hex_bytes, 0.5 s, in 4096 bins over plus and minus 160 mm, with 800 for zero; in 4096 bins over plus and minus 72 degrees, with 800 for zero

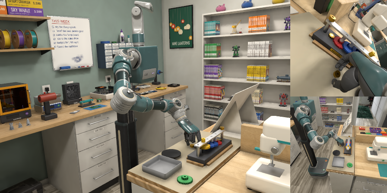R 223 518 1206, -1 100 0, 75 1 -66, 32, tips 15 23 124, 23 71 125, 6 70 125, -10 41 65, -22 40 58. Base. Camera 550, -1 20 98, 100 5 0

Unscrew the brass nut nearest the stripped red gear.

84D8486C080380284AAAA8008008008008008008008008008008008008087F3816800800800
